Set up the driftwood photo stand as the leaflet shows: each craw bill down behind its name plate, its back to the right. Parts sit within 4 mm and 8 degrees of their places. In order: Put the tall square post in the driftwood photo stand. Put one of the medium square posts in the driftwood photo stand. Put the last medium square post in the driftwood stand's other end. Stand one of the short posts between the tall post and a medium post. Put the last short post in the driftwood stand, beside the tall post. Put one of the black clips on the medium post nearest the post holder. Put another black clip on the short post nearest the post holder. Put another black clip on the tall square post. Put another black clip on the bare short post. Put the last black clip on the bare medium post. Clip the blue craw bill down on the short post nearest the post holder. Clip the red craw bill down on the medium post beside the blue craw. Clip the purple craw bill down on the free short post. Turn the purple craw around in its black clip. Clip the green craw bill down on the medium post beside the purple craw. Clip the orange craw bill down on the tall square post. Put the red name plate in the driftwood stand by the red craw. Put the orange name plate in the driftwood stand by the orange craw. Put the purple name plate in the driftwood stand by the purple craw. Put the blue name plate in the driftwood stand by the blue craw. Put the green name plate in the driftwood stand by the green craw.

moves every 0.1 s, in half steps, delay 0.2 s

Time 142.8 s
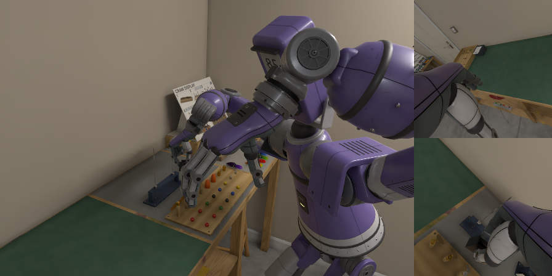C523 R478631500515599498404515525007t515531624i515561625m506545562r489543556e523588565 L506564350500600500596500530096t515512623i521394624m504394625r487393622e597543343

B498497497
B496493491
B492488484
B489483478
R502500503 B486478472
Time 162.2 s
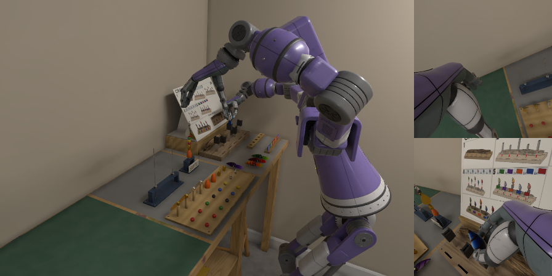C523 R534637655498569427401508510017t516530624i524563625m506561625r490543556e613591642 L498564464500600500598500478096t515512623i521394624m504394625r487393622e574543412

Rt500499500i500502500m500502500
Rt500498500i500502500m500502500
Rt500497500i500504500m500503500
Rt500494500i500507500m500509500r500498504
Rr500497506
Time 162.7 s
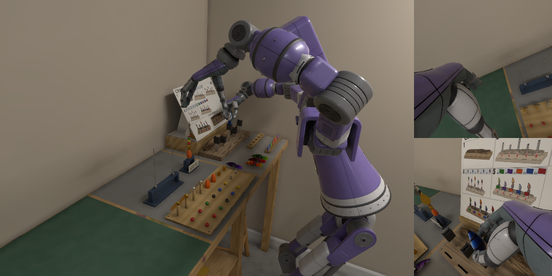C523 R534637655498569427401508510023t516527624i524566625m507564626r490543556e613591642 L498564464500600500598500478096t515512623i521394624m504394625r487393622e574543412

Ri500503500m500505500r500497507
Rr500499506
R501500497508502498500
R499498494518506494500
R499494491531510493500r500500501
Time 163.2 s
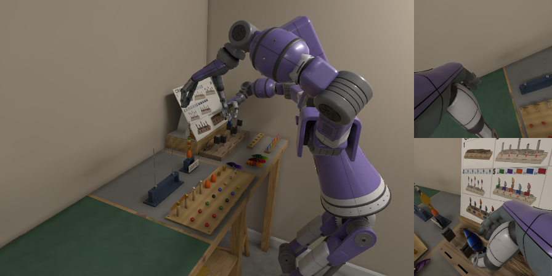C523 R534637655498569428401508510035t515522624i524572625m507572626r490540564e613591642 L498564464500600500598500478096t515512623i521394624m504394625r487393622e574543412

R500494488542514492500
R499494487549516489500
R496494486553516487500
R496494486556518488500
R497494488556518488500
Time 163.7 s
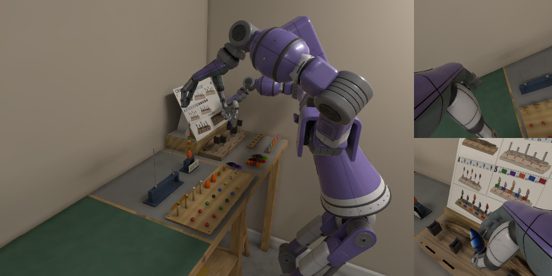C523 R534636654498589455404511524035t516522624i524572625m507572626r490540566e625592641 L498564464500600500598500478096t515512623i521394624m504394625r487393622e574543412

R497496488554516489500
R496498489551516488500
R496498489545514490500
R497498490537512492500
R497500495525508495500
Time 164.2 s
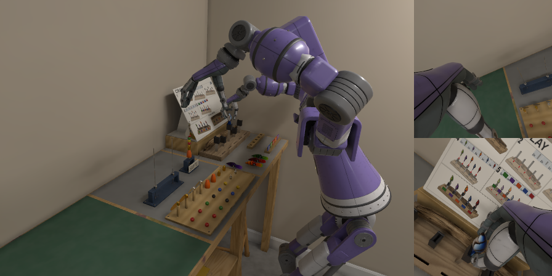C523 R533636652505600500409504542035t516522624i524572625m507572626r490540566e629593641 L498564464500600500598500478096t515512623i521394624m504394625r487393622e574543412

R499500498
hold
hold
Rt499503500i500497500m500496500
Rt499505500i500496500m500494500
Ri500496500m500494500
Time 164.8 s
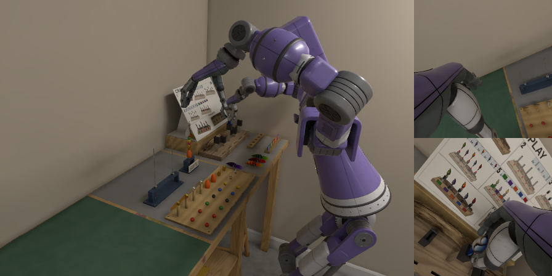C523 R533635651508599515412501547035t516522624i524572625m507572626r490540566e626592641 L498564464500600500598500478096t515512623i521394624m504394625r487393622e574543412

Rt500504500i500496500m500494500
Rt500504500i500496500m500494500
Rt500504500i500496500m500494500
Rt500504500i500496500m500494499
Rt500499500i500496500m500499499
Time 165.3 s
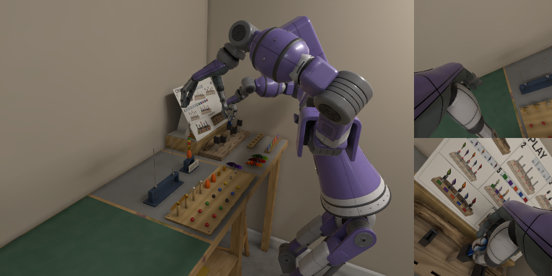C523 R533635651509599515412501547020t515529625i524565625m507562626r490540566e626592641 L498564464500600500598500478096t515512623i521394624m504394625r487393622e574543412

Ri500495500
Ri500495500
Ri500497500
Rt501508498i499499499m499498499
Rt501511498i499499499m499497499r500500498
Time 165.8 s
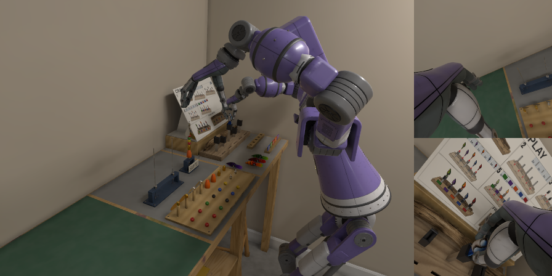C523 R533635651509599515412501547019t515526625i524559626m507561625r490540566e626592641 L498564464500600500598500478096t515512623i521394624m504394625r487393622e574543412

Rt501508498r500500497
R500496500i499496499r500500497
R500484500t500507498m500496498r500500497
R502472503t500508498i499495498m500495498r500500497
R510472520498500501500r500500497
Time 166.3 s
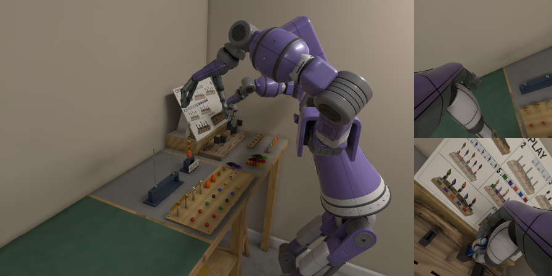C523 R533635651509599515412501547017t515529624i523561626m506561625r490540563e626592641 L498564464500600500598500478096t515512623i521394624m504394625r487393622e574543412

R522484541497500502500m500496499r500501497
R532512562495500503500
R538534573495502503500
R536544569495502503500i500496499r500501499
R527540549495500503500
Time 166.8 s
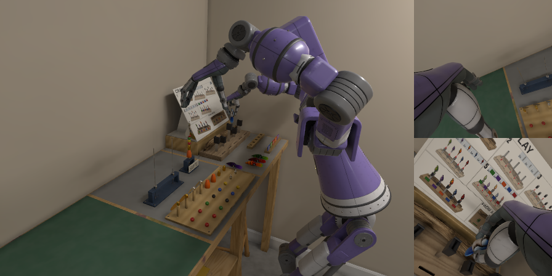C523 R539634663507599511412501547016t515529624i523560625m506561625r490541558e632594640 L498564464500600500598500478096t515512623i521394624m504394625r487393622e574543412

R515534529t500510498i499495499m500495498r500501498
R506526510t501511498m500494498
R501514502t500508498i499496499m500496498r500501499
hold
hold
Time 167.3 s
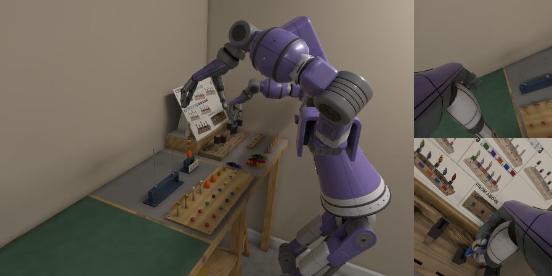C523 R543641670506599509412501547016t515529624i523560625m506561625r490542556e635595639 L498564464500600500598500478096t515512623i521394624m504394625r487393622e574543412

R500500500
hold
hold
hold
hold
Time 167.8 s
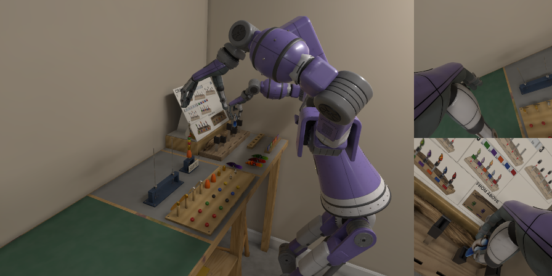C523 R543642670506599509412501547016t514529624i523560625m506561625r490543556e635596639 L498564464500600500598500478096t515512623i521394624m504394625r487393622e574543412

hold
R498502501499502498500
R497504502496502498500
R497508502495502496500
R498512501
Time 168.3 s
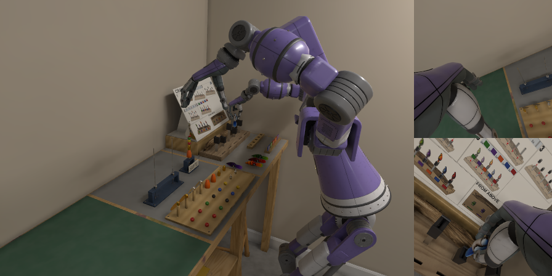C523 R543642670506599508412502548016t514529624i523560625m506561625r490543556e634595639 L498564464500600500598500478096t515512623i521394624m504394625r487393622e574543412

R500512500
R501510502498500501500
R502510503497500502500
R503510505493500504500
R503510505493500504500
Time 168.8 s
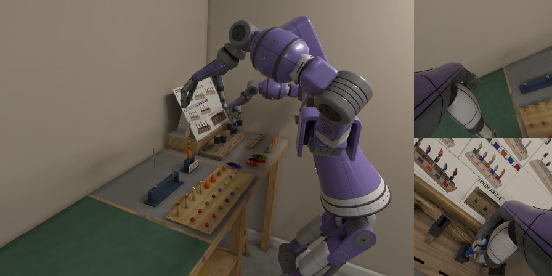C523 R543645670507600505413504548016t514529624i523560625m506561625r490543556e634595640 L498564464500600500598500478096t515512623i521394624m504394625r487393622e574543412

R504510507491500505500
R504510507493500504500
R502508503
hold
hold
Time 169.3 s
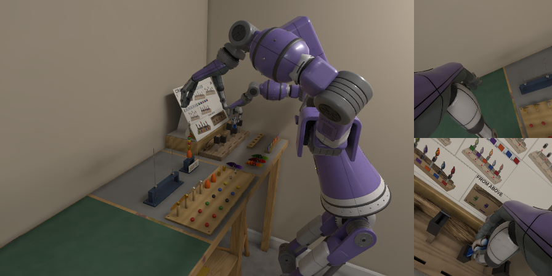C523 R543647671504600500412504548016t514529624i523560625m506561625r490543556e635595639 L498564464500600500598500478096t515512623i521394624m504394625r487393622e574543412

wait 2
Rt501505499i500497499
Rt500502500i500499500m500499500
Rt500499500i500501500m500501500
Rt500499500i500502500m500502500
Rt500499500i500502500m500502500
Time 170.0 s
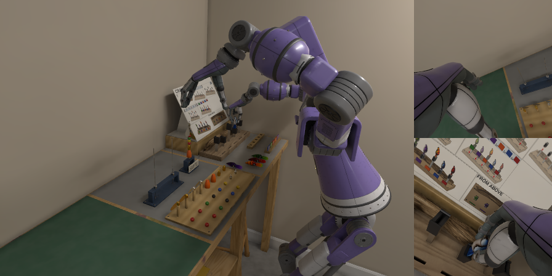C523 R543648671504600500412504548018t514528625i524560626m506561625r490543556e635595639 L498564464500600500598500478096t515512623i521394624m504394625r487393622e574543412

Rt500498500i500503500m500503500
Rt500495500i500507500m500506500r500499502
Rt500490500i500512500m500511500r500499505
Rt501489500i500513500m500512500r500499505
Rt501493500m500509500r500499506
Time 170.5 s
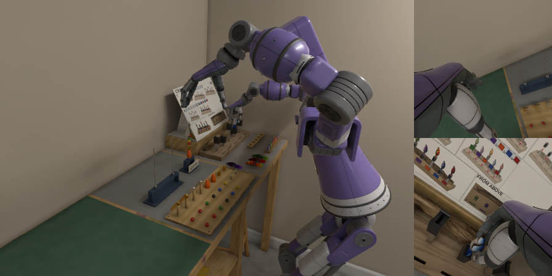C523 R543647671504600500412504548025t514525625i524565626m506566625r490543556e634595639 L498564464500600500598500478096t515512623i521394624m504394625r487393622e574543412

Rr500499505
hold
hold
Rr500500501
R500496500
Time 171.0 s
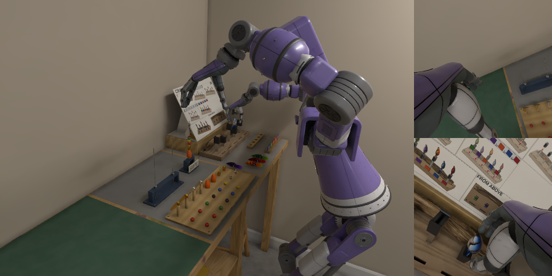C523 R543647671504600500412504548048t515515625i524578626m506578625r490541565e634595639 L498564464500600500598500478096t515512623i521394624m504394625r487393622e574543412

R500482500
R497462499499502498500
R496438498501508497500
R498426489503516493500
R508434455510532485500
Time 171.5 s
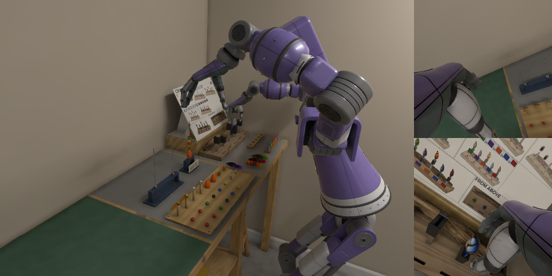C523 R543642671505600499413504549048t515515625i524578626m506578625r490541566e634595640 L498564464500600500598500478096t515512623i521394624m504394625r487393622e574543412

R517458420514548480500
R524486400517556478500
R528514395517556478500
R529532392516558476500
R527538400516554476500e413472505 Le500500500
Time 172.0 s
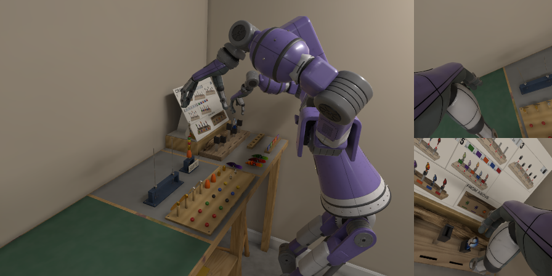C523 R547631655519598505437508578048t515515625i524578626m506579625r490541566e627592641 L498564464500600500598500478096t515512623i521394624m504394625r487393622e574543412

R523538414515548477500
R517530431511538484500e419472497
R517532439507534484500e425460491 Le500500500
R520536432509538483500e411442479
R524542423514546480500e390446468
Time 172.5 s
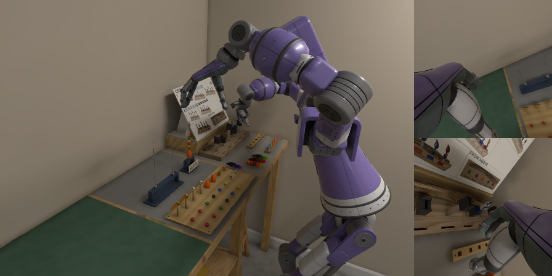C523 R554640632538593505476504597048t515515625i524578626m506579625r490541566e606584641 L498564464500600500598500478096t515512623i521394624m504394625r487393622e574543412

R527548412516552479500e375466454
R527554409515556477500e381498452
R526552415514554480500e398520454
R523544428510544482500
R517534446508532486500
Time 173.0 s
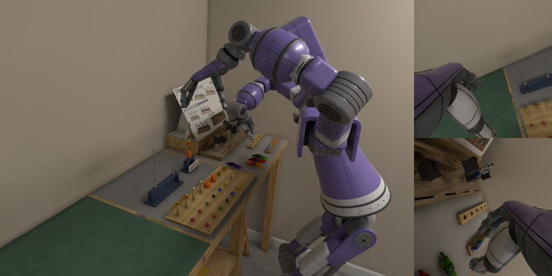C523 R561651611554584497519492598048t515515625i524578626m506579625r490541566e578579630 L498564464500600500598500478096t515512623i521394624m504394625r487393622e574543412

R511524463506524490500
R507516480502514496500
R504508491
hold
R500500500499500498500
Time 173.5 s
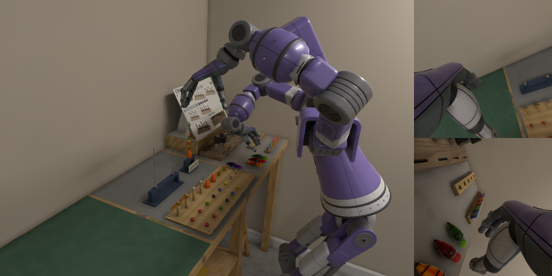C523 R565657601560580490539483591048t515515625i524578626m506579625r490541566e570583626 L498564464500600500598500478096t515512623i521394624m504394625r487393622e574544412

hold
hold
R500514500t500506500i500495500m500495500
R500532500
R501546502t500505500i500494500m500495500
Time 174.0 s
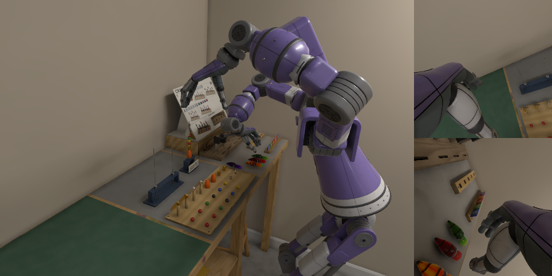C523 R565658600560579489539483590048t515515625i524578626m506578625r490541566e569584626 L498564464500600500598500478096t515512623i521394624m504394625r487393622e574544412

R501552502501500502500t500505500i500494500m500495500
R500550500t500504500i500494500m500495500
R500546500t500505500i500494500m500495500
R500534500t500505500i500494500m500495500
R500526500t500505500i500494500m500495500
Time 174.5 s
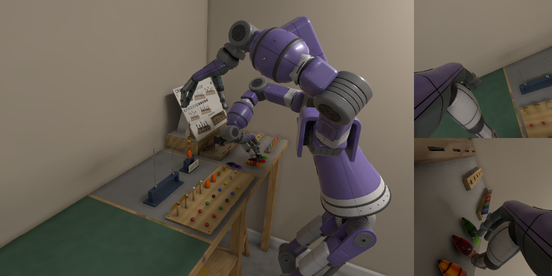C523 R565669600560580489539483590031t515523625i524569626m506570625r490541566e567590624 L498564464500600500598500478096t515512623i521394624m504394625r487393622e574544412

R500514500t500505500i500494500m500495500
Rt500501500i500498500m500495500
R500500500m500495500
Rt500503499i499497499m500499500
Rt501509498i499495499m500499499
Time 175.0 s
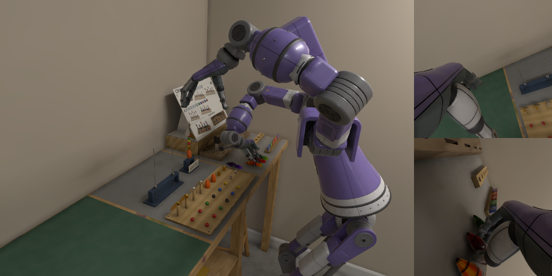C523 R565674600560580489539483590020t515528625i524562626m506563625r490541566e565593623 L498564464500600500598500478096t515512623i521394624m504394625r487393622e574544412

R500498500t501513497i499493498m500497498r500500497
R500486500t501514496i499492497m500495497
R500472500498498501500r500500497e509476507
R499458503492488510500r500500497e525460518
R498450508483478519500
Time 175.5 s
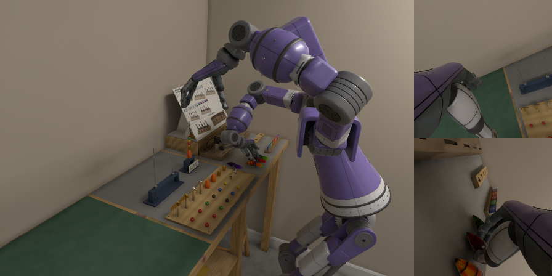C523 R565673600559580489539483590017t515529624i524562626m507562625r490541563e566592624 L498564464500600500598500478096t515512623i521394624m504394625r487393622e574544412

R494442517478470525500r500500497
R488436526472464528500
R483434534472460531500r500501497
R482440541470460532500
R478442546470460532500
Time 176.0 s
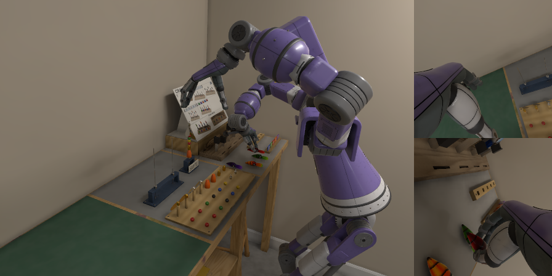C523 R562658605545588486517506598017t515529624i524562626m507562625r490541559e586580635 L498564464500600500598500478096t515512623i521394624m504394625r487393622e574543412

R476446549470460532500t502513497r500501498
R473450553470460532500
R473454556470460532500
R471456557471460533500
R471458557471460533500
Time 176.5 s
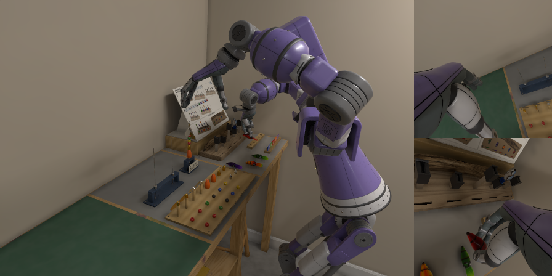C523 R556645615527593476481530593017t515529624i524562626m507562625r490542556e613585641 L498564464500600500598500478096t515512623i521394624m504394625r487393622e574543412

R470460560470460532500
R469464561472460531500
R468466563471460533500
R467470562471460533500
R465472563470460532500
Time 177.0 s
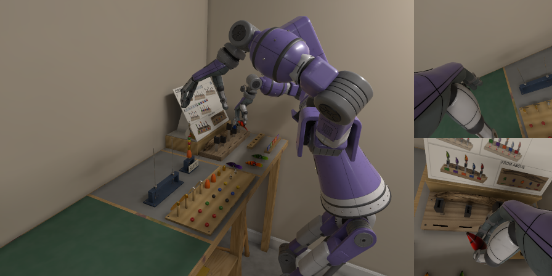C523 R547633631511589456437541566017t515529624i524562626m507562625r490543556e632596640 L498564464500600500598500478096t515512623i521394624m504394625r487393622e574543412

R463476564470460532500
R464482565470462532500
R465490563472464531500
R470500555477468528500
R477510539484476524500
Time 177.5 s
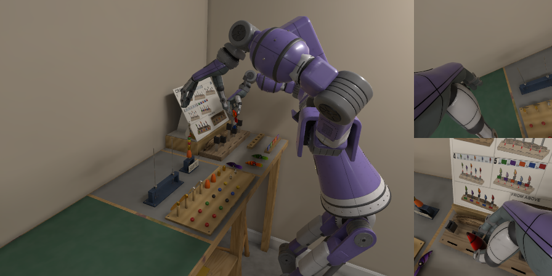C523 R538627647507576435409532528017t515529624i524562626m507562625r490543556e621589641 L498564464500600500598500478096t515512623i521394624m504394625r487393622e574543412

R487518522490486515500
R496520509493492509500
R499512503498498504500e493510500
R500504500e502508499
Re503506501
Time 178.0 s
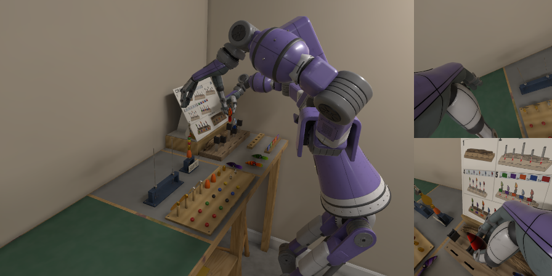C523 R533630654507569428403520509017t515529624i524562626m507562625r490543556e610587641 L498564464500600500598500478096t515512623i521394624m504394625r487393622e574543412

hold
Rt503513497r500501500
hold
R501504502501502502500
R503510501505504504500
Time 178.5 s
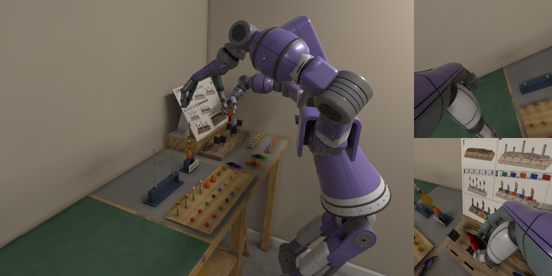C523 R533630654507569428402520510017t515529625i524562626m507562625r490543556e611589641 L498564464500600500598500478096t515512623i521394624m504394625r487393622e574543412

R503512501505506504500
R500510500502504503500
R501512502
R501512502498500501500
R502512503497500502500
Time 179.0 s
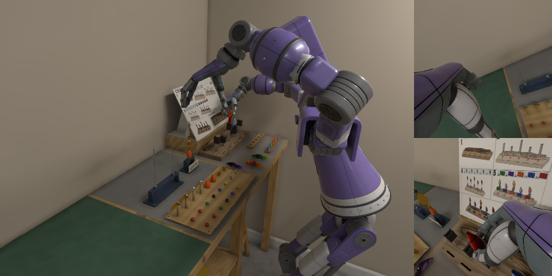C523 R534632654503571429402517513017t516529625i524562626m507562625r490543556e614590642 L498564464500600500598500478096t515512623i521394624m504394625r487393622e574543412

R502512503493500504500
R503512505491500505500
R501510506493500504500
R503510505493500504500
R502508503
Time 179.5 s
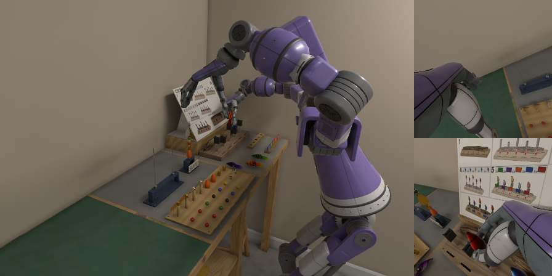C523 R534635655501567426402515512017t516529625i524562626m507562625r490543556e612591642 L498564464500600500598500478096t515512623i521394624m504394625r487393622e574543412

R501504502
hold
hold
hold
hold
Rt501510497i499493498m499496499
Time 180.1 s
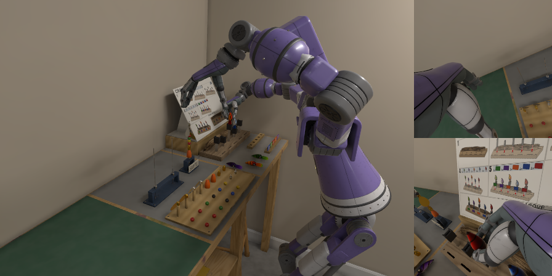C523 R534637655500565424402514512017t516529625i524562626m507562625r490543556e612592642 L498564464500600500598500478096t515512623i521394624m504394625r487393622e574543412

Rt500504499i500497499m500499499
Rt500499500i500501500m500501500
hold
Rt500499500i500502500m500502500
Rt500498500i500502500m500503500
Rt500495500i500506500m500505500r500499501
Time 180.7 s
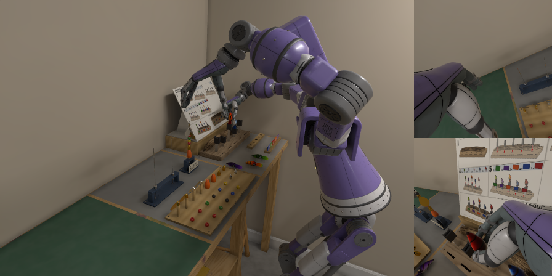C523 R534637655500565424402514512020t515528625i525563626m507563625r490543556e612592642 L498564464500600500598500478096t515512623i521394624m504394625r487393622e574543412

Rt500493500i499508500m500507501r500498505
Rt500495500m500506501r500497506
Rm500504500r500498506
Rr500499505
Rr500500504
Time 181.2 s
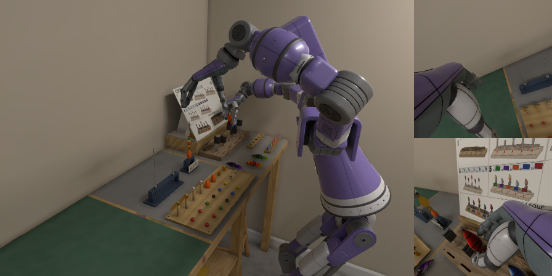C523 R534637655500565424402514512035t515521625i524572626m507571626r490541561e612592642 L498564464500600500598500478096t515512623i521394624m504394625r487393622e574543412

hold
R501498497510502497500t500501500
R500498493525506495500
R499494491537508492500
R497492488546512491500
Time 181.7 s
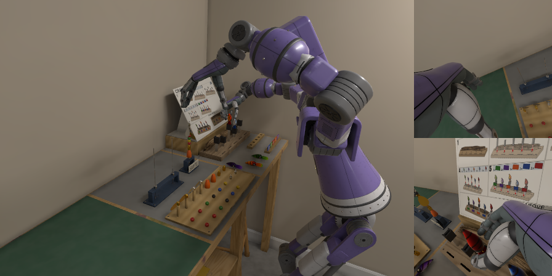C523 R534637655500569427402515514036t515521625i524572626m507572625r490540566e616591642 L498564464500600500598500478096t515512623i521394624m504394625r487393622e574543412

R497492488553514492500
R498494485558514491500
R498494485559514490500
R496496486557514490500
R496498486556514488500
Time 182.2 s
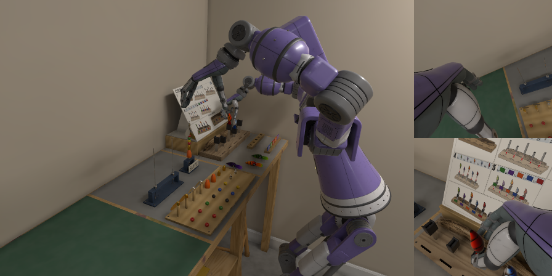C523 R534636653500592460405513529036t515522625i524572626m507572625r490540566e627592641 L498564464500600500598500478096t515512623i521394624m504394625r487393622e574543412

R496498486554512489500
R496498489544510492500
R495498491536508495500
R498500497521506497500
hold
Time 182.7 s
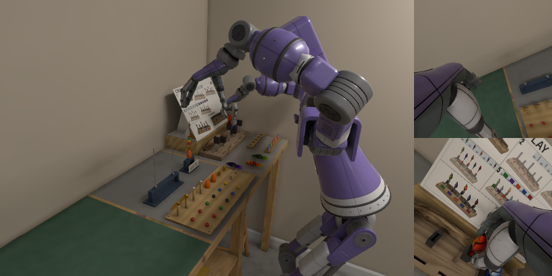C523 R533635651507599508411502545036t515522625i524572626m507572625r490540566e626592641 L498564464500600500598500478096t515512623i521394624m504394625r487393622e574543412

R501500502502500499500
R500500500
Rt500503500i500497500m500498501
Rt500506500i500494500m500495501
Rt500506500i500494500m500495500
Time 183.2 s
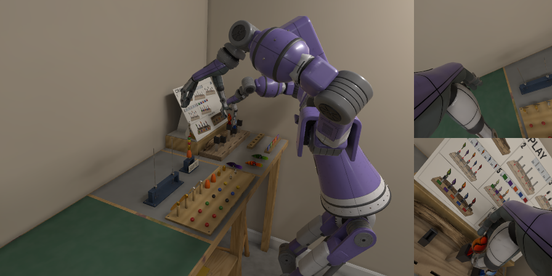C523 R533635651508599515411500546036t515522625i524572626m507572625r490540566e626592641 L498564464500600500598500478096t515512623i521394624m504394625r487393622e574543412

Rt500506500i500494500m500494500
Rt500505500i500494500m500494500
Rt500505500i500494500m500494500
Rt500501499i500493499m500494499
Rt500504499i500497499m500498499
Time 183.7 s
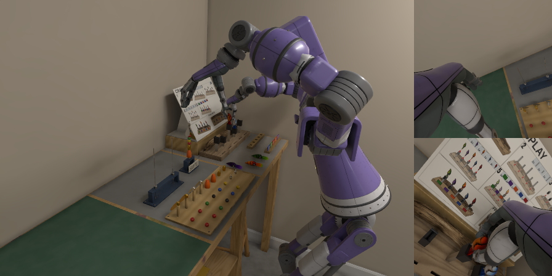C523 R533635651508599515411501546018t515530625i524563626m507563626r490540566e626592641 L498564464500600500598500478096t515512623i521394624m504394625r487393622e574543412

Rt501510497i499497498m499497498r500500499
Rt501515496i499497498m499496498r500500497
R500498500i499495498
R500486500m500495498r500500497
R503472501i499494499r500500497
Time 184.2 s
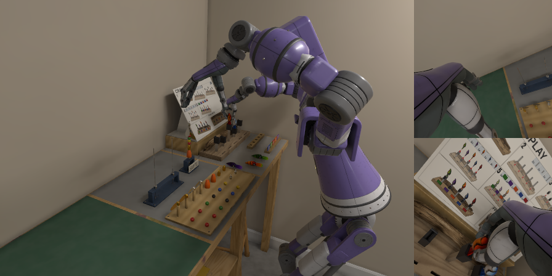C523 R533635651508599515411501546016t515531624i524562625m506562626r490540563e626592641 L498564464500600500598500478096t515512623i521394624m504394625r487393622e574543412

R519462505
R540460513498500501500r500500497
R567472530497498502500e557528487
R585486549497498502500i499494498r500501497e574542479
R582500572496498500500e565540480
